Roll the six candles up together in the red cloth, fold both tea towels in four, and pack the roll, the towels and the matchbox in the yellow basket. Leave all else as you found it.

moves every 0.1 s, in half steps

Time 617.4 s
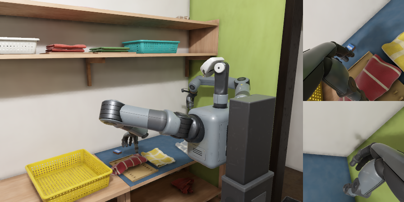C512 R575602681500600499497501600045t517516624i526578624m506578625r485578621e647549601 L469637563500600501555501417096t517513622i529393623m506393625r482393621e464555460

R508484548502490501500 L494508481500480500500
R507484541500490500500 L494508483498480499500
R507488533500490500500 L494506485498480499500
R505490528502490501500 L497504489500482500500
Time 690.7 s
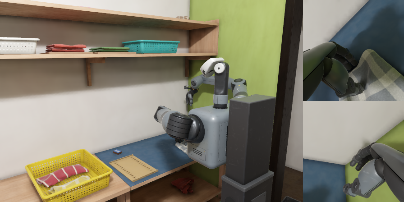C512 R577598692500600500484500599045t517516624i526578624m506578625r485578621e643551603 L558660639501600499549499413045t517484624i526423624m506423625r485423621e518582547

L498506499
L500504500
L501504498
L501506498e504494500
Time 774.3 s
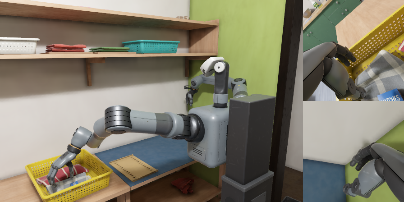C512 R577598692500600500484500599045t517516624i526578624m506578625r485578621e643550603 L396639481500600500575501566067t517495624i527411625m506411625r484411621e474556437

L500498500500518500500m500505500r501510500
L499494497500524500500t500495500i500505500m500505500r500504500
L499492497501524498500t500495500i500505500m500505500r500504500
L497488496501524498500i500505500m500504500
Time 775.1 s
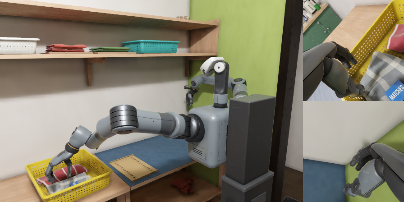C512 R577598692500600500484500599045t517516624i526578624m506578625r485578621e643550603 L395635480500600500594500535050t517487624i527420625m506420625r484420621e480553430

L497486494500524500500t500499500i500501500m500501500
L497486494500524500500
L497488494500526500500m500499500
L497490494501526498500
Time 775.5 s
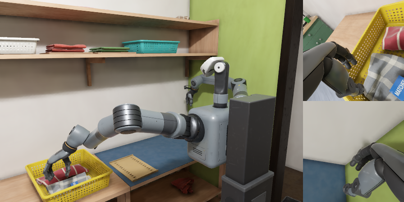C512 R577598692500600500484500599045t517516624i526578624m506578625r485578621e643550603 L394632479500600500599500516049t517486624i527421625m506420625r484420621e483552427

L496492491501526498500
L496494491500528500500
L498496492502528501500
L498496492502528501500
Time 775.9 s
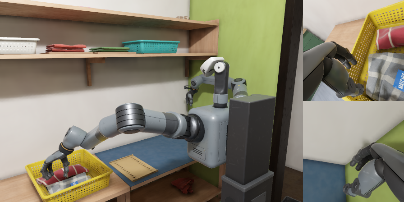C512 R577598692500600500484500599045t517516624i526578624m506578625r485578621e643550603 L393631477500600500600500497049t517486624i527421625m506420625r484420621e486551425

L498498492500530500500
L499500490500530500500
L498500492500528500500e507504492
L498502492500530500500
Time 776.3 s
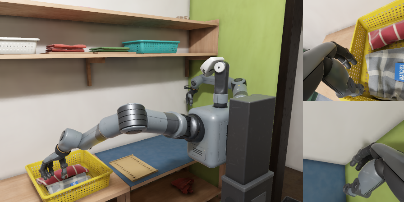C512 R577598692500600500484500599045t517516624i526578624m506578625r485578621e643550603 L392631475500600500596500472049t517486624i527421625m506420625r484420621e488551423

L497502494500530500500
L499504493500530500500
L498502495500530500500
L498502495498530499500
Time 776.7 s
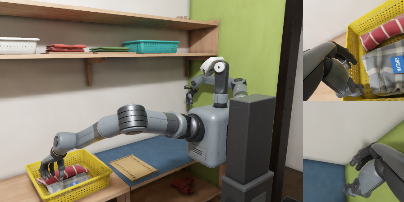C512 R577598692500600500484500599045t517516624i526578624m506578625r485578621e643550603 L392631474499600500587501451049t517486624i527421625m506420625r484420621e488551423

L498502495498530499500
L500502496500532500500
L501502498500530500500
L500500500500520500500
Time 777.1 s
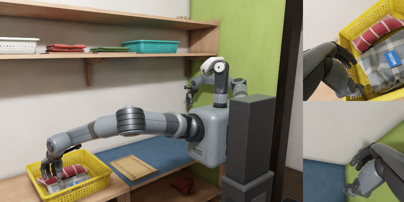C512 R577598692500600500484500599045t517516624i526578624m506578625r485578621e643550603 L392632473499600500575500433049t517486624i527421625m506420625r484420621e487553423

hold
hold
L503500504500504500500t500501500i500498500m500499500r500499500
L505502507500508500500t500507500i501493500m500493500r499493500
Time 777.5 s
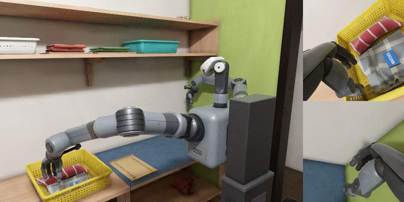C512 R577598692500600500484500599045t517516624i526578624m506578625r485578621e643550603 L392632473499600500573500431050t517487624i527420625m506420625r484420621e486554424

L508506514500508500500t500512500i501488500m500488500r499488500
L512508520500508500500
L515510527500508500500
L518512530500508500500
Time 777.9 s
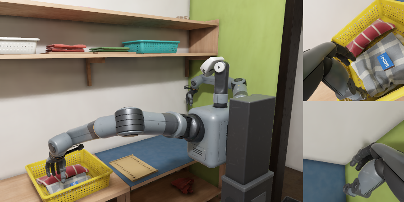C512 R577598692500600500484500599045t517516624i526578624m506578625r485578621e643550603 L394634478499600500568500427073t517498624i528409625m506408625r483408621e486554424

L520514534500508500500
L521516537500508500500
L519516536500506500500
L519518536500506500500
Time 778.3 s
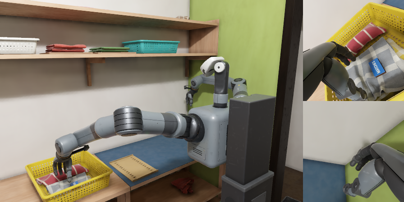C512 R577598692500600500484500599045t517516624i526578624m506578625r485578621e643550603 L399638486499600500564500423074t517499624i528408625m506408625r483408621e484554425

L520520534501508498500
L517520532501508498500
L515518527500506500500
L513518523500504500500
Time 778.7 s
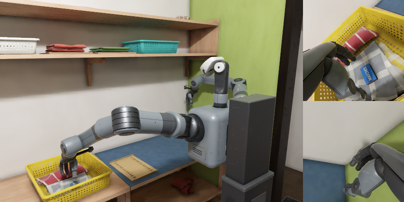C512 R577598692500600500484500599045t517516624i526578624m506578625r485578621e643550603 L403642493500600500559500420074t517499624i528408625m506408625r483408621e482554428

L511520517500504500500
L508520514500504500500
L508520511500504500500
L504520509
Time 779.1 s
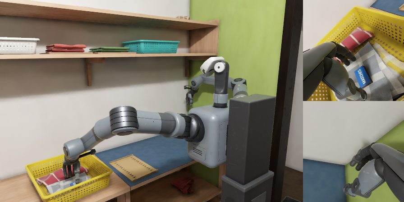C512 R577598692500600500484500599045t517516624i526578624m506578625r485578621e643550603 L404646496500600500557500418074t517499624i528408625m506408625r483408621e480554430

L504520505500502500500
L504518502500502500500
L501518503
L501518503
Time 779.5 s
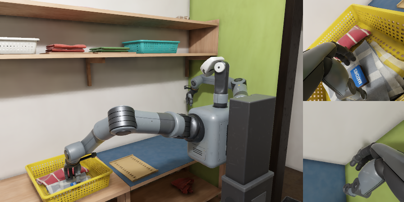C512 R577598692500600500484500599045t517516624i526578624m506578625r485578621e643550603 L405651497500600500556500417074t517499624i528408625m506408625r483408621e478555431

L500518500
L500516500
L501514498
L501512498
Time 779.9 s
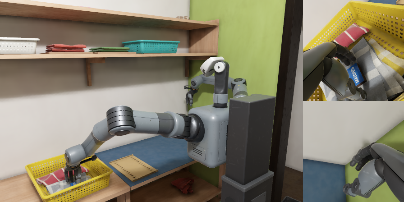C512 R577598692500600500484500599045t517516624i526578624m506578625r485578621e643550603 L405654497500600500556500417074t517499624i528408625m506408625r483408621e477555433

L500508500
L500506500
hold
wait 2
Lt500495500i500505500m500505500r500504500
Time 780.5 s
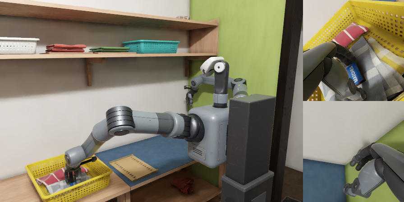C512 R577598692500600500484500599045t517516624i526578624m506578625r485578621e643550603 L405655497500600500556500417074t517499624i528408625m506408625r483408621e476556434

hold
Lt500495500i500504500m500505500r500504500
Lt500495500i500505500m500505500r500504500
Lt500495500m500505500r500504500
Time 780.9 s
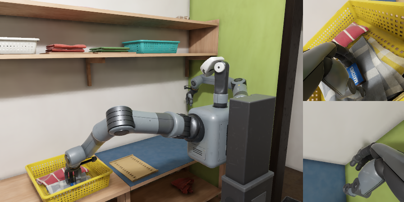C512 R577598692500600500484500599045t517516624i526578624m506578625r485578621e643550603 L405655497500600500556500417062t517493624i527414625m506414625r484413621e476556434

Lt500496500i500505500m500505500r500504500
Lt500496500i500505500m500505500r500505500
Lt500496500i500505500m500505500r500505500
Lt500496500i500505500m500505500r500505500
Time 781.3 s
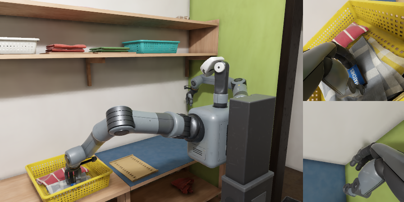C512 R577598692500600500484500599045t517516624i526578624m506578625r485578621e643550603 L405655497500600500556500417050t517488624i527420625m506421625r484419621e476556434

Lt500496500i500505500m500505500r500505500
Lt500496500i500505500m500505500r500505500
Lt500496500i499505500m500505500r500505500
Lt500496500i499506500m500505500r501506500
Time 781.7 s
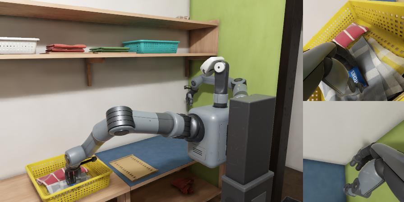C512 R577598692500600500484500599045t517516624i526578624m506578625r485578621e643550603 L405655497500600500556500417041t517484624i526426625m506426625r485425621e476556433

Lt500501500i500501500m500501500r501506500
Lt500495499i500502499r501506500
Lt501492499i500502499m500501499
hold
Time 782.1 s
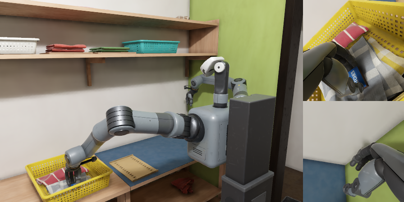C512 R577598692500600500484500599045t517516624i526578624m506578625r485578621e643550603 L405655497500600500556500417040t516483623i526427625m506427625r486432621e476556433

Li500504499m500503499r500502500
hold
Li500504500
hold
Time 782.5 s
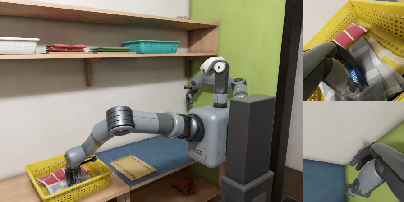C512 R577598692500600500484500599045t517516624i526578624m506578625r485578621e643550603 L405655497500600500556500417039t517483624i526427624m506427624r486434621e476556433

hold
hold
hold
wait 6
L501500498t500496500i500502500m500501500
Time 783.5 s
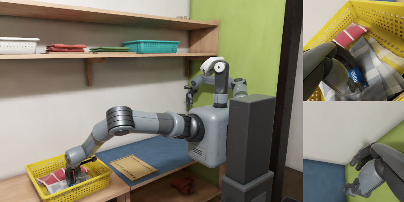C512 R577598692500600500484500599045t517516624i526578624m506578625r485578621e643550603 L405655497500600500556500417039t517483624i526427625m506427624r486434621e476556433

L502498496t500499500i500501500m500501500
Lt500501500i500499500m500499500r500499500
L502498496t500502500i500498500m500498500r500498500
Lt500503500i500497500m500497500r500497500
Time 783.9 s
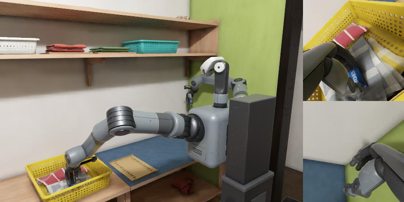C512 R577598692500600500484500599045t517516624i526578624m506578625r485578621e643550603 L405655496500600500556500417042t516485624i526426625m506426625r486432621e477555433

L502500496t500504500i500497500m500497500r500496500
L502500496t500508500i501490500m500491500r499489500
L502498496t500512500i501486500m500486500r499484500
L502498496t500512500i501485500m500485500r498480500
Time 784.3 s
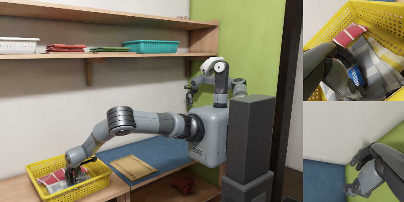C512 R577598692500600500484500599045t517516624i526578624m506578625r485578621e643550603 L406655495500600500556500417065t516495624i527414625m506414625r484418622e477555432

L502498496t501507500r499485499
hold
hold
hold
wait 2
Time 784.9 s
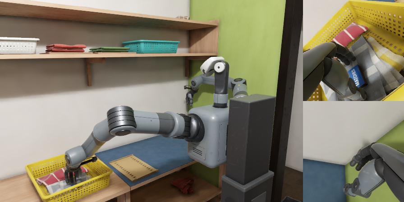C512 R577598692500600500484500599045t517516624i526578624m506578625r485578621e643550603 L406655495500600500556500417076t517500624i528407625m506407625r483407621e478555432

L500502500
L501504498
L500508496500502500500
L501510494
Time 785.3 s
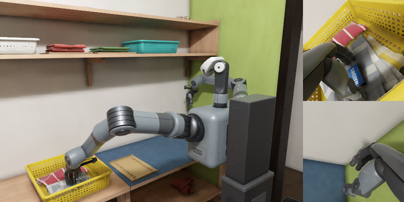C512 R577598692500600500484500599045t517516624i526578624m506578625r485578621e643550603 L406656495500600500556500417076t517500624i528407625m506407625r483407621e477555432

L500510496
L500508496
hold
L500500500500502500500
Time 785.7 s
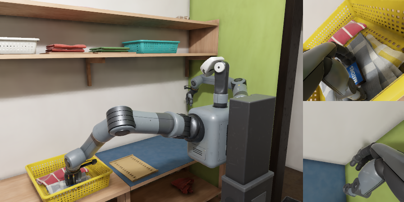C512 R577598692500600500484500599045t517516624i526578624m506578625r485578621e643550603 L406657494500600500555500417076t517499624i528407625m506407625r483407621e477556433

hold
Lt499500500
hold
Lt500496500i500503500m500505500r501506500
hold
